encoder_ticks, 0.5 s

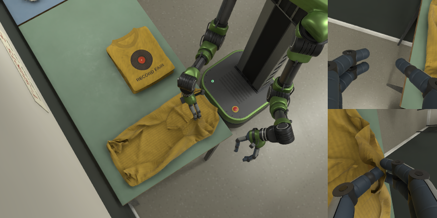R joints -27 26 88 8 -108 -51, 573 140 940, 12 76 -64, 10 64 76, 0, tips 0 -6 146, 12 5 148, -12 5 147. L joints 41 13 123 60 -109 78, 536 431 1051, 67 12 -73, 18 -98 0, 39, tips 0 29 145, 12 -27 147, -12 -28 147. Torso joints 610. Base. Camera 987 468 2715, -16 -25 -96, -82 58 -1
1745,2346,3053,2144,815,1465,0,0,-6,146,12,5,148,-12,5,147,2513,2194,3453,2728,812,2940,39,0,29,145,12,-27,147,-12,-28,147,610,0,0,2048

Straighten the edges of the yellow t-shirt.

1784,2314,3023,2110,842,1375,0,0,19,131,12,-16,136,-12,-14,137,2394,2125,3575,2727,796,3002,40,0,29,145,12,-27,146,-12,-27,146,610,0,0,2048
